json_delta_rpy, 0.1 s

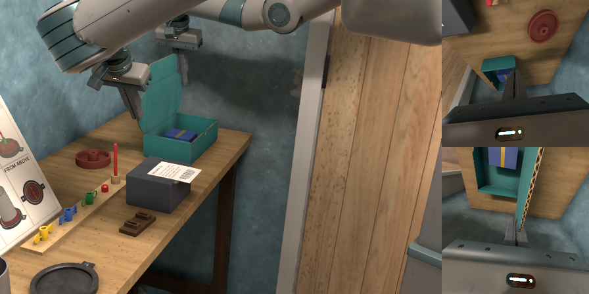R 802 -247 156, 10 -26 -96, 93 37 0, 2. L 694 27 138, 20 -51 -84, 93 37 0, 2. Base. Camera -275 875 575, 58 -72 -37, -76 -65 6

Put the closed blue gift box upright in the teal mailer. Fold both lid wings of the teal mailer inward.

{"right": {"position": {"x": -0.9, "y": 0.3, "z": -0.1}, "rotation": {"roll": 0.0, "pitch": 0.0, "yaw": -1.5}, "grip": 0.03}, "left": {"position": {"x": -1.4, "y": -0.7, "z": 1.0}, "rotation": {"roll": 0.0, "pitch": 0.0, "yaw": 1.5}, "grip": 0.03}}
